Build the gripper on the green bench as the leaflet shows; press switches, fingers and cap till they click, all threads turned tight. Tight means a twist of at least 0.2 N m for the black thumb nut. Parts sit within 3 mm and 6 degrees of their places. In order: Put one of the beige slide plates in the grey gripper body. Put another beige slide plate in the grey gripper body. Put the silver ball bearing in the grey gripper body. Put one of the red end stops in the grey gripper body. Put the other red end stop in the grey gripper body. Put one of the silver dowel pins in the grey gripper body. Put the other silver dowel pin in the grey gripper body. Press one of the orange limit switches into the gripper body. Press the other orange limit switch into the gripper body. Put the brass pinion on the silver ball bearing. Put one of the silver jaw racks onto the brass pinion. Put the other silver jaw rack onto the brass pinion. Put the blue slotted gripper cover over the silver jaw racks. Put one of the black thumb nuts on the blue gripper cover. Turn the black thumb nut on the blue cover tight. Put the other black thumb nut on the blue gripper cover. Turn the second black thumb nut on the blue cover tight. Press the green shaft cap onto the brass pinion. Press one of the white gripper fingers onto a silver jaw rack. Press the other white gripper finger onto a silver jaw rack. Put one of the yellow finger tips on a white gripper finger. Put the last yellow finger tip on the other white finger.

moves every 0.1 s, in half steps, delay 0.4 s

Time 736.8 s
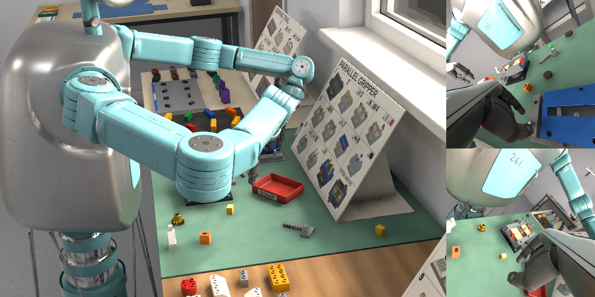C525 R501660555500600500452500588012t515528625i515566625m506544574e484612473 L522683640495600495565507575012t515472625i515435625m506456574e477622668

hold
Lt500494500i500505500
hold
Li500505500
Lt501495500i501505500
Lt500495500i500505500
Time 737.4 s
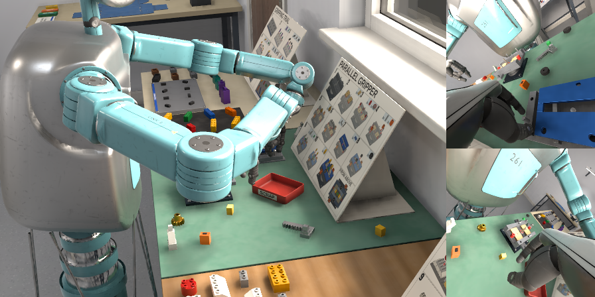C525 R501660555500600500452500587012t515528625i515566625m506544574e484612473 L522685640495600495565507575011t515472625i515435625m506456574e477623667

Lt500495500i500505500
Lt500495500i501505500
Lt500498499i500503499
Lt501494497i501507497m500500498
Lt501492497i501508497m500500497
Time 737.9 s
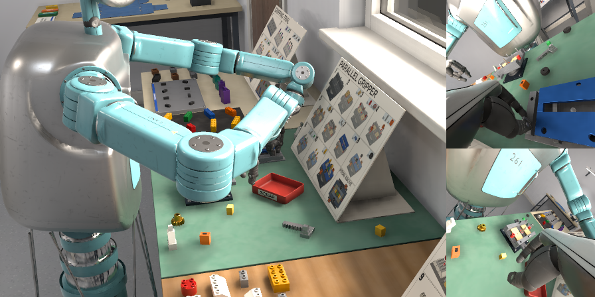C525 R501660555500600500452500587012t515528625i515566625m506544574e484612473 L522685640495600495565507575000t515464625i516442626m506456574e477623667

L500492500m500500497
L500476500t501491498m500500497
L500464500m500500497
L500460500m500500497e500476518
L500466500
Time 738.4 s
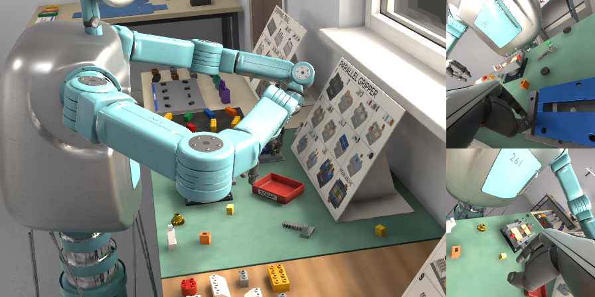C525 R501660555500600500452500587012t515528625i515566625m506544574e484612473 L522685640495600495565507575000t515463624i516444625m506456572e477623667

Li501508497m500500497
L500496500
hold
Lm500500497
R502494486 L497490496500502500500
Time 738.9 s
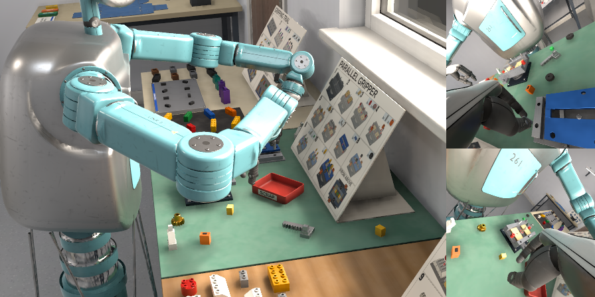C525 R501660555500600500452500587012t515528625i515566625m506544574e484612473 L522677640496600495565507575000t515462625i516444626m506456568e476619671

R505484462 L490470487500506500500
R510480437 L480454467500512500500m500499498
R513486417 L465450445500520500500
R512502421 L455456431498524500500
R507520446500500500500 L450464423498528500500
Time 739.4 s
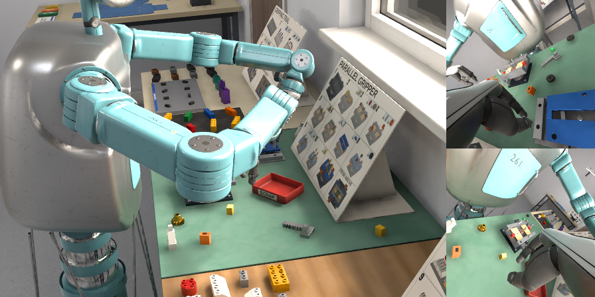C525 R502659553500600500451500587012t515528625i515566625m506544574e482611471 L522675639495600495566507575000t515462625i516444625m506456564e476618672

R503522474 L448472418500530502500e513490478
R501512490 L447478416500530502500
L447484416500530502500
R500500500 L446490418498530500500
L445496416498530500500
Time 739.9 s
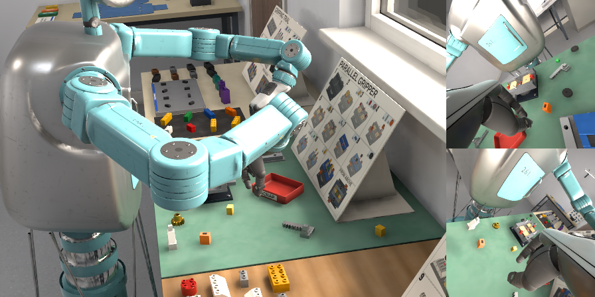C525 R504660536500600500452500588012t515528625i515566625m506544574e473610463 L511664623495600496580506559000t515462625i516444625m506455563e477615672

L445500416498530502500e516502442
L448510418500530502500
L451522425500528500500
L461530442500520500500
L476534465498512500500
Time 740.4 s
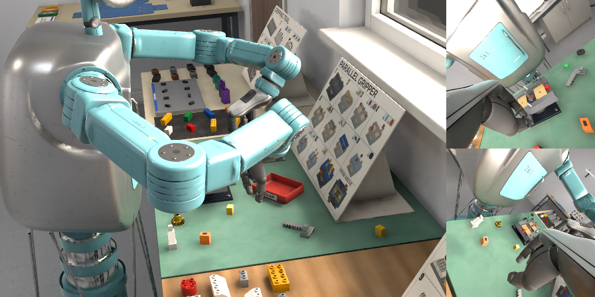C525 R504660535500600500452500587012t515528625i515566625m506544574e473610463 L496661600494600497594507534000t515462625i516444625m506455563e481615659

L490528485498506500500
L497514494
hold
L500500500
hold
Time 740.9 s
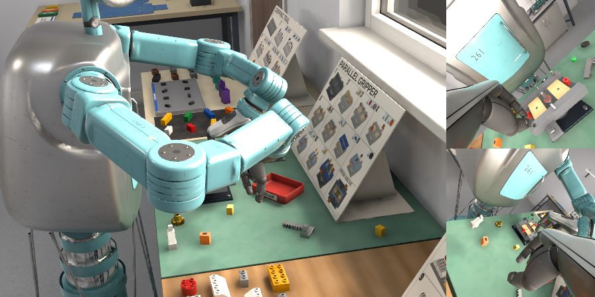C525 R504660535500600500452500588012t515528625i515566625m506544574e473610463 L487667585493600498599507516000t515462625i516444625m506455563e482620647

L500502502
L500506502
L500510502498500502500
L502510502
L502508502
L500508500
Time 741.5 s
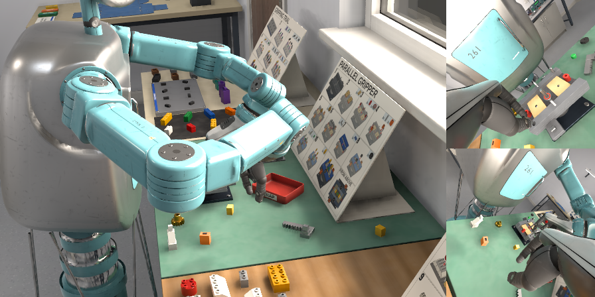C525 R504660535500600500452500588012t515528625i515566625m506544574e473610463 L486669585493600498599507516000t515462625i516444625m506455563e482620647

L500508500
hold
hold
hold
L498504500
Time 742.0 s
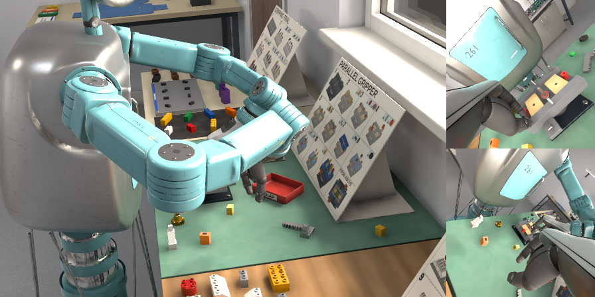C525 R504660535500600500452500588012t515528625i515566625m506544574e473610463 L486671585493600497598508516000t515462625i516444625m506455563e482622648

L498508500502500498500
L500510500
L500508498
Lt502492497i501507498
hold
hold
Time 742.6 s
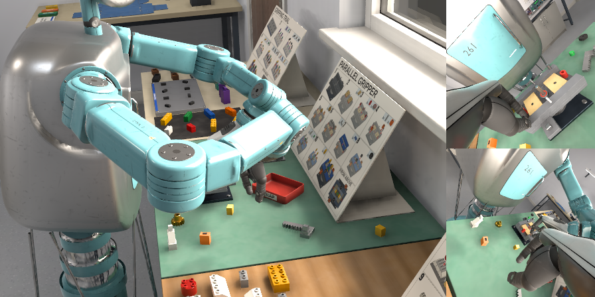C525 R504660535500600500452500588012t515528625i515566625m506544574e473610463 L486673585493600498599507516000t515462625i516444625m506455563e481622647

Lt501496499i501504499
Lt500500501i500501500
Lt500501501i500499500
Lt500502500i500498500
Lt500502499i500498499
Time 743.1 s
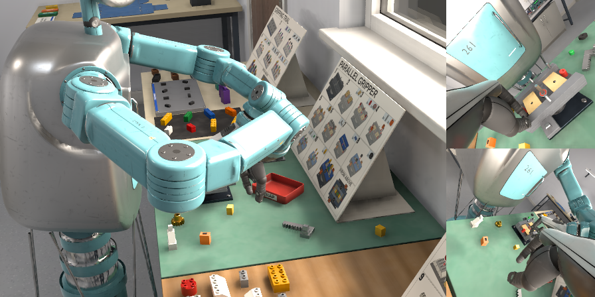C525 R504660535500600500452500588012t515528625i515566625m506544574e473610463 L486673585493600498599507516000t515462624i516444626m506455563e481623647

Lt500503499i500497499
Lt500507500i499493500m500501504
Lt500506500i499494500
Lt500504500m500501508
Lm500500505
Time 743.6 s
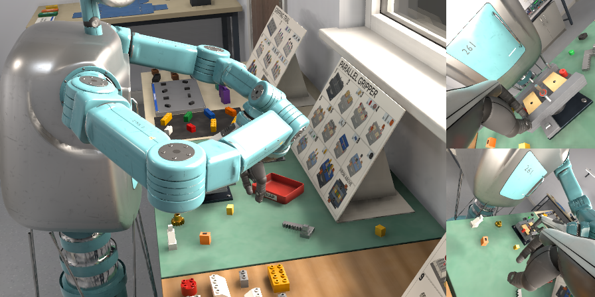C525 R504660535500600500452500588012t515528625i515566625m506544574e473610463 L486673585493600498599507516002t515465624i516442625m506455563e481622647

L500492500m500500504
L500476500m500500502e505482505
L500464500m500500502
L500458500m500500502
L500466500m500500502
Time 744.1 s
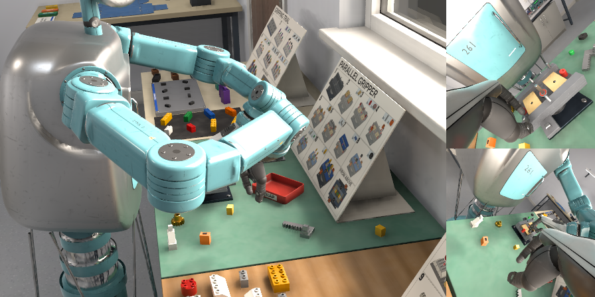C525 R504660535500600500452500588012t515528625i515566625m506544574e473610463 L486673585493600498599507516010t515471624i515435625m506456570e481622647

L500484500m500500502
hold
L500500500
hold
R496500501500496500500t500494500i500506500 L503488506500496500500
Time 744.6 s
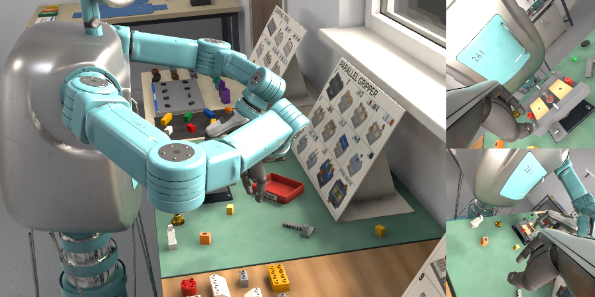C525 R504660535500600500452500588012t515528625i515566625m506544574e473610463 L486665585494600498599507516010t515471624i515435625m507456573e483618648

R486502502502488500500 L508470517500490500500
R475504505502478500500 L514458532500480498500
R469508506502470500500 L520462545500470498500
R465512505502466502500 L525470554500464498500
R461516505500466502500e511502510 L525476556500462500500e485484569
R461518505500466502500 L525482556502462500500e481484566
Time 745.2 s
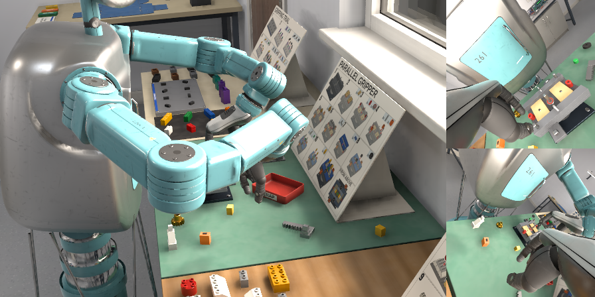C525 R502661536500600501446499584019t515523625i515571625m506544574e473611463 L487660588494600498598507521010t515471624i515435625m507456574e482615653

R461520507502464502500 L527486556502464498500e478488562
R461524507502464502500 L527490556502464498500e476494559
R461524505502466502500 L527492556502462498500e472494559
R461526505500466502500 L525494556502462498500e471496555
R461530507500464502500 L525496556500462498500e469496550
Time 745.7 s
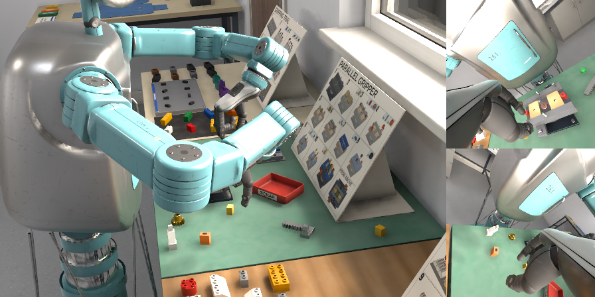C525 R492664537498600501423498564020t515522625i515572625m506544574e476613466 L494653602496600497585505552010t515471624i515435625m507456574e478612671

R463536507502464502500 L527502556500462500500e469496548
R465540505502468502500 L527502556502464500500
R471540504500474502500 L527504556502464498500
R479538503500482500500 L525508556502462498500
R488530502500490500500 L525516556502462500500
